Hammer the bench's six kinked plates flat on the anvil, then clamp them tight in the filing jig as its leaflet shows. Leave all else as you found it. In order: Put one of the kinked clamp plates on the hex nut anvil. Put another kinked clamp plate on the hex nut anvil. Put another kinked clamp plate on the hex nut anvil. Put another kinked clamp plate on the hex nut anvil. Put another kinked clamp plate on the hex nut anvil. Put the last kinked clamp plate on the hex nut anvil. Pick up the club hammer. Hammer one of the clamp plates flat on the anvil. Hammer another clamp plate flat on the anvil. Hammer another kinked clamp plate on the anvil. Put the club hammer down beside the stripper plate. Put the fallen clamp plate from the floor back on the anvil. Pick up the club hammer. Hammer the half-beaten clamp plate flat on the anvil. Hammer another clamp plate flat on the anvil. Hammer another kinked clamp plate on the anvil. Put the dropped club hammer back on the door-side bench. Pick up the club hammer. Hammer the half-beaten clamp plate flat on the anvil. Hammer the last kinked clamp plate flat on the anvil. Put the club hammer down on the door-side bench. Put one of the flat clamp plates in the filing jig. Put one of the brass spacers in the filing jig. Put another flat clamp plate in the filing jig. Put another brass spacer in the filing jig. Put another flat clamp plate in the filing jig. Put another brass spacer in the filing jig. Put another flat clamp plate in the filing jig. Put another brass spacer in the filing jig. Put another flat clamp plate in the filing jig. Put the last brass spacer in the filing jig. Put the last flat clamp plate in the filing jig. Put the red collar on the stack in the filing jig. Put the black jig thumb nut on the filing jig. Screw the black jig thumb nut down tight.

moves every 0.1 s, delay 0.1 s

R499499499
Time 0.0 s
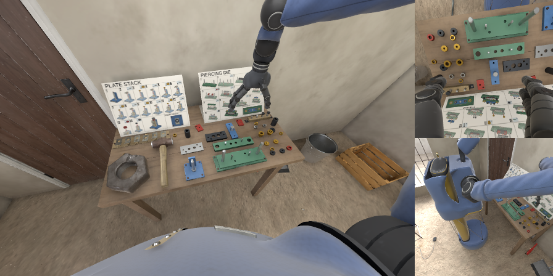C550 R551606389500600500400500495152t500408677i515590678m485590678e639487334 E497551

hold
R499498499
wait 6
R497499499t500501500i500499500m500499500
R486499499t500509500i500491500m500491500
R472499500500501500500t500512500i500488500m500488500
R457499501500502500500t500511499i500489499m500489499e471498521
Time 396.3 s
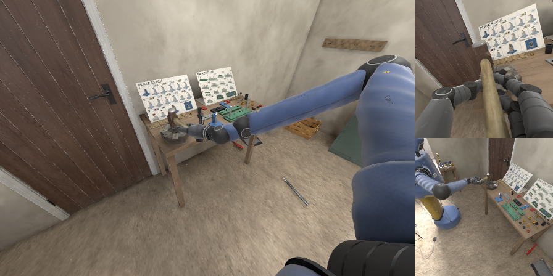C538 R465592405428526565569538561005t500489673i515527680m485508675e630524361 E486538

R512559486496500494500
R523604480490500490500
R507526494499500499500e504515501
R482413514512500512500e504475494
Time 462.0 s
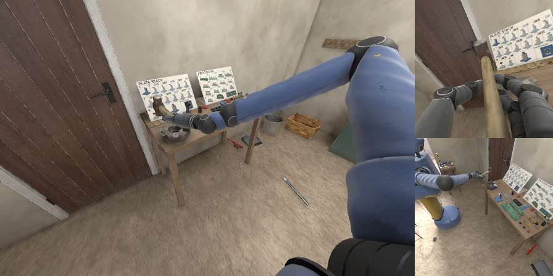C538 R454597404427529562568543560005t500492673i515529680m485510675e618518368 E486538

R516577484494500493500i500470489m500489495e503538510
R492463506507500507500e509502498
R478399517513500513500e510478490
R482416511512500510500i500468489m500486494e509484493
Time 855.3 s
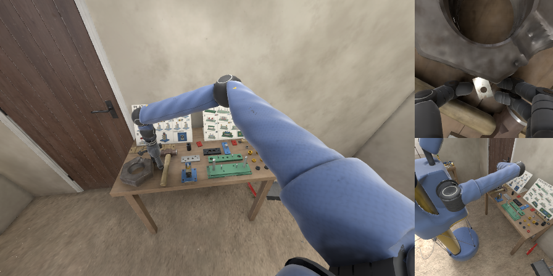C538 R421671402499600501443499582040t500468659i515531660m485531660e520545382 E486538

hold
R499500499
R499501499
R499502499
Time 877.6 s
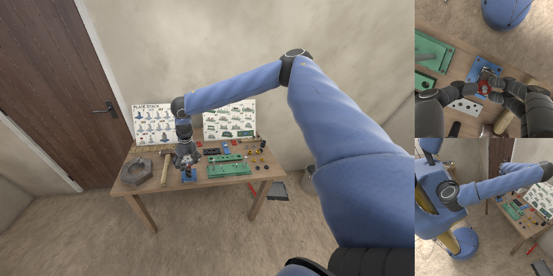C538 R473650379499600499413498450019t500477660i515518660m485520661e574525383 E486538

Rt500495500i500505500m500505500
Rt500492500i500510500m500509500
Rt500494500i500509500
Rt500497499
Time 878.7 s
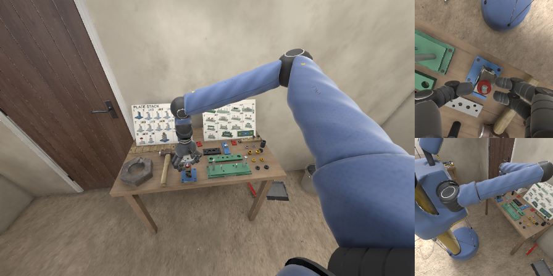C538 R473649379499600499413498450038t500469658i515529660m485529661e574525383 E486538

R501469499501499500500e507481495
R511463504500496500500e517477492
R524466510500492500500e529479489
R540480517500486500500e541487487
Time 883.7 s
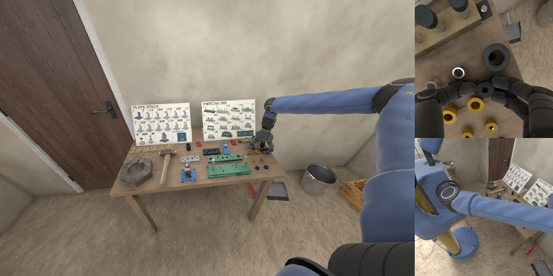C538 R594673432502600499592498461026t500474658i515523660m485523660e647540351 E486538

Rt500500499i500500499m500499499
Rt500504499i500500499m500499499
Rt500505499m500497499
Rt500502500m500499500
Rt500503500i500498500m500497500
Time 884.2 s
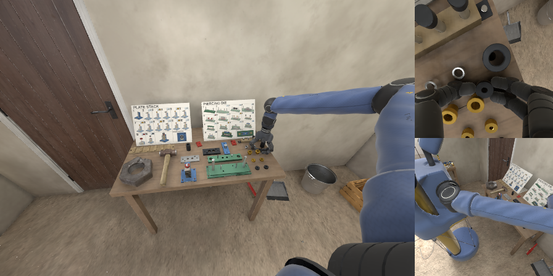C538 R594673432502600499592498461024t500474658i515521660m485522660e647540351 E486538

Rm500497499
Rt500503499
Rt500504499i500497499m500496499
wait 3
Rm500496498
hold
Ri500497499
hold
R500498499t500504498
R502498500
R503497501t500505498m500495498
R502496501
R500492500i500497499
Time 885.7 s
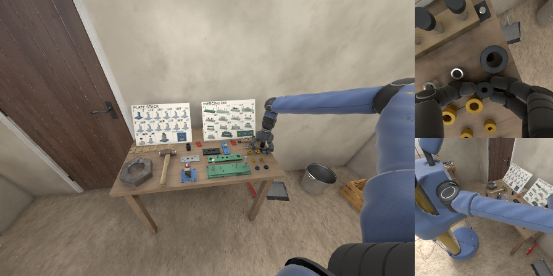C538 R595673432502600499592498461024t500475658i515521660m485522660e647540350 E486538

R499480499
R499466499
R499453499e503482494
R499448499e502479494
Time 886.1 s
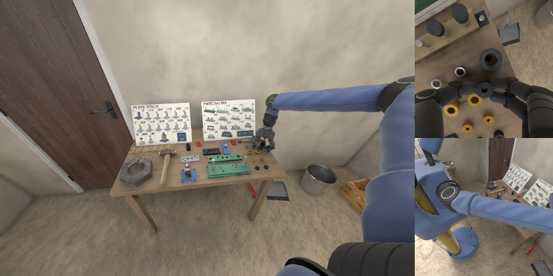C538 R595661432501600499592498461024t500475658i515521660m485522660e649535348 E486538

R499445499e501478494
R497447498
R489453495499499500500
R479462490499498500500
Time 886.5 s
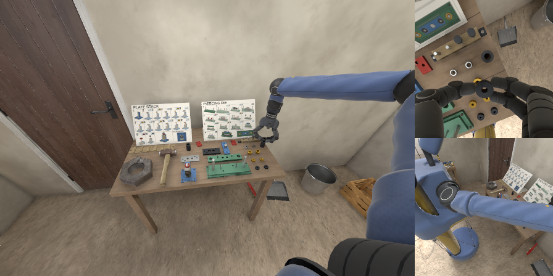C538 R595642432501600500592499462024t500475658i515521660m485522660e650526345 E486538

R466478484500496499500
R456492480500494499500
R451499479499492500500e484495514
R450499479499491500500e482494515
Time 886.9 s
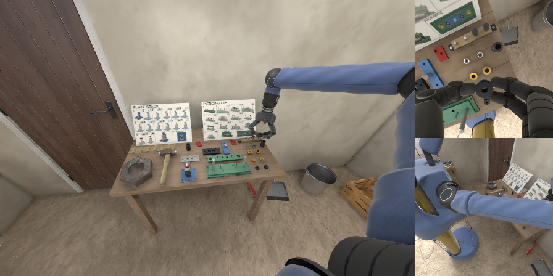C538 R580635426502600500595498468024t500475658i515521660m485522660e646523348 E486538

R451499478499491500500e483495514
R451499477500490500500e482496514
R451499477500489501500e480496515
R451499478499489501500e478497516
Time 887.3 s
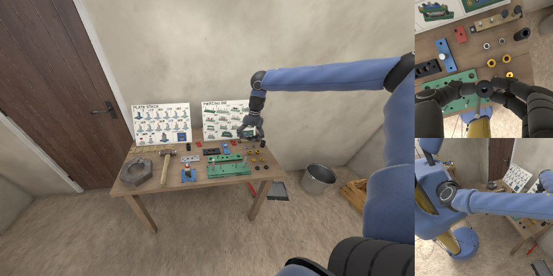C538 R560635417503600500598498481024t500475658i515521660m485522660e638520353 E486538

R451499478499488501500e476497517
R451499478500488500500e475497517
R452499478500488500500e474497517
R451499478500488501500e471497517
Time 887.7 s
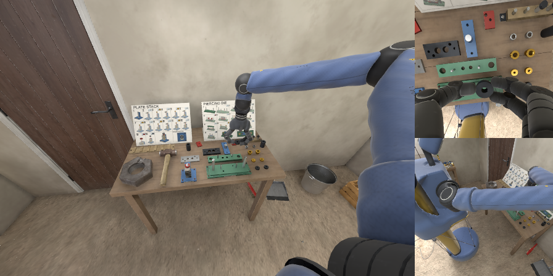C538 R540636409503600501600497498024t500475658i515521660m485522660e627518361 E486538

R451499479500488501500e469497517
R452499478499488501500e467498517
R452499478499489501500e467497516
R451499478500489501500
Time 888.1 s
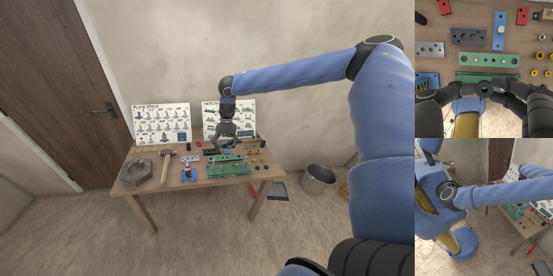C538 R518636399502600500598498518024t500475658i515521660m485522660e613515368 E486538

R452499478500489500500
R452499478500489500500
R451499478500490501500e460497513
R452500478500491501500
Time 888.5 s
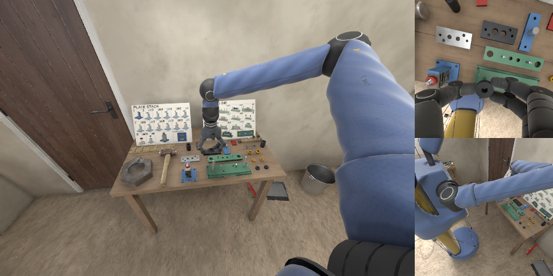C538 R500636391502600501595498531024t500475658i515521660m485522660e596513374 E486538

R452499478500491500500
R453500478500492500500
R457501481500492501500
R465504484500489501500
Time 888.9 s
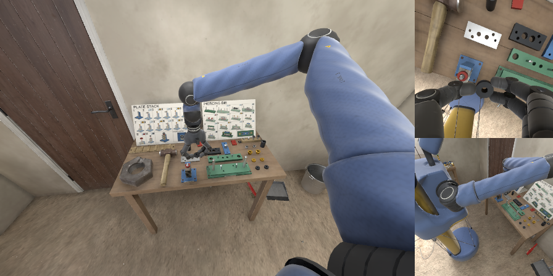C538 R479637382502600501590498544024t500475658i515521660m485522660e578513379 E486538

R478505489500476501500e478500503
R490506495500462500500e490497501
R497505498500457500500e495495499
R499506499500458500500
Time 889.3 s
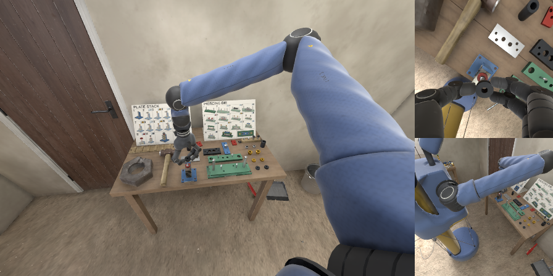C538 R473639380502600502566498575024t500475658i515521660m485522660e571511379 E486538

R498505499500466501500
R499505499500475501500
R500502499500487500500
hold
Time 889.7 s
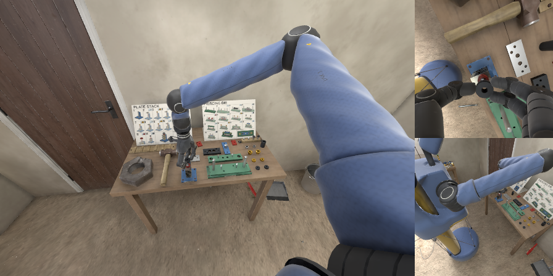C538 R473642380500600502527498596024t500475658i515521660m485522660e570511379 E486538

R499498498
hold
hold
hold
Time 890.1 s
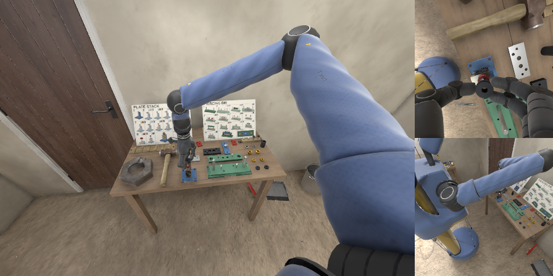C538 R473642380501600502526498596024t500475658i515521660m485522660e570511379 E486538

R499504499
R498509499
R498507498
hold
R500499499
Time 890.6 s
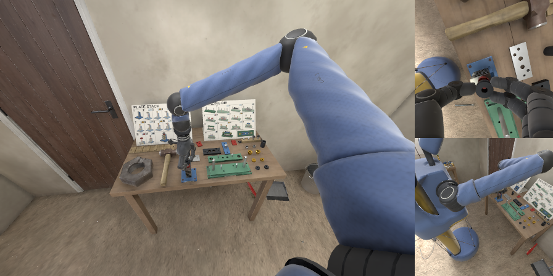C538 R472645379501600502527498596024t500475658i515521660m485522660e569512380 E486538

R500499499
hold
R499499499500499500500
hold
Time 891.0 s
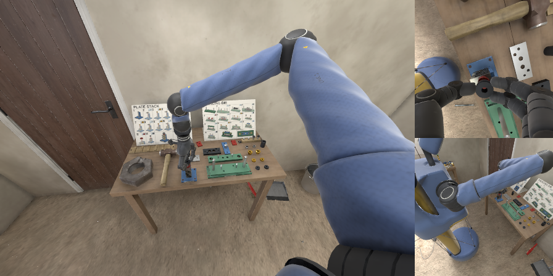C538 R473645379501600502526498596024t500475658i515521660m485522660e569513380 E486538

R499500499
R500501499
R500502499
R499502499
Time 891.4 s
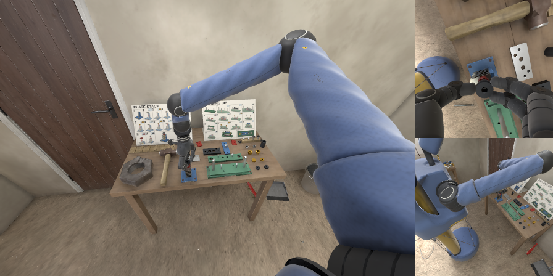C538 R473646380501600502526498597024t500475658i515521660m485522660e569513380 E486538

R499502499
R499498499
hold
R500497499
